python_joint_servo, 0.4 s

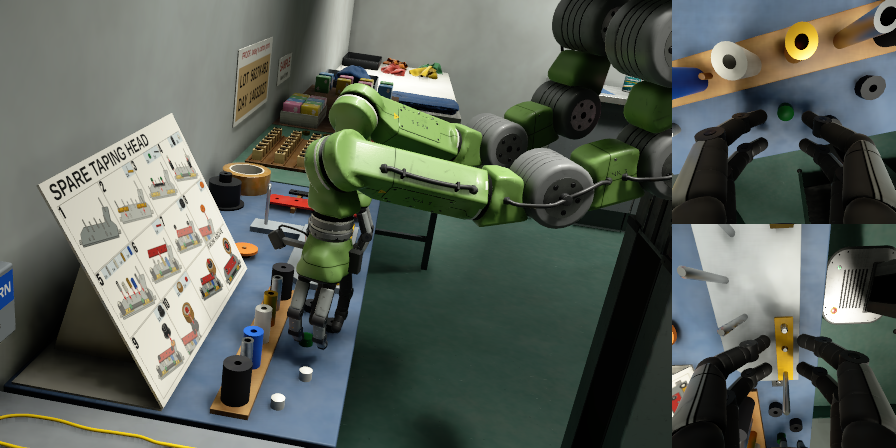R joints -32 6 48 52 131 134 -17, 486 63 52, -1 2 -100, -100 1 1, 29, tips 18 -22 146, 18 23 146, -18 22 146, -18 -23 146. L joints 17 -17 76 41 137 123 -165, 484 319 33, 0 0 -100, -26 -97 0, 38, tips 18 27 147, 18 -27 147, -18 -27 147, -18 27 147. Torso joints 764. Base. Camera 417 1182 525, 7 -93 -35, -98 -12 13
right.servo_j([-0.562, 0.106, 0.846, 0.900, 2.294, 2.339, -0.294])
right.gripper.move(0.029)
right.move_thumb(0.018, -0.022, 0.146)
right.move_index(0.018, 0.023, 0.146)
right.move_middle(-0.018, 0.022, 0.146)
right.move_ring(-0.018, -0.023, 0.146)
left.servo_j([0.292, -0.301, 1.324, 0.707, 2.397, 2.150, -2.872])
left.gripper.move(0.038)
left.move_thumb(0.018, 0.027, 0.147)
left.move_index(0.018, -0.027, 0.147)
left.move_middle(-0.018, -0.027, 0.147)
left.move_ring(-0.018, 0.027, 0.147)
torso.move(0.764)
base.move(0.000, 0.000, 0.000)

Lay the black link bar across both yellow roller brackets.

right.servo_j([-0.435, 0.019, 1.062, 0.884, 2.110, 2.582, -0.359])
right.gripper.move(0.031)
right.move_thumb(0.018, -0.023, 0.146)
right.move_middle(-0.018, 0.023, 0.146)
left.servo_j([0.292, -0.302, 1.324, 0.709, 2.398, 2.149, -2.871])
